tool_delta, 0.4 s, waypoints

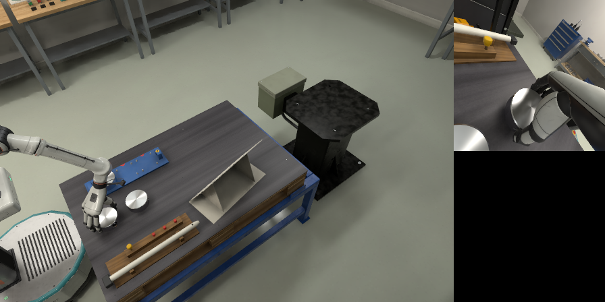R -683 1357 727, -1 100 0, -37 0 -93, 111, tips 22 2 177, 30 135 178, 5 134 178, -18 130 173, -38 127 155. Base. Camera 1543, -4 76 65, 100 5 0

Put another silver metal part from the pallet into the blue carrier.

R501486427500500495485t501526500i499483501m501492500r500500500l499505498 B500500500
